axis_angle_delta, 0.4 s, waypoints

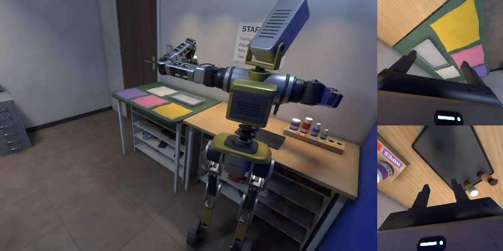R 438 -109 954, 0 0 -100, -74 67 0, 53. L 409 520 1143, 27 15 -95, -50 87 0, 110. Base. Camera -879 -68 1451, 81 35 -47, 42 -90 6

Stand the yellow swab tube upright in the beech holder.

right position: -1.9 12.2 -1.9; rotation: 0.67 -0.71 0.23 0.2
left position: 0.0 0.0 0.0
base: 0.0 0.0 0.0
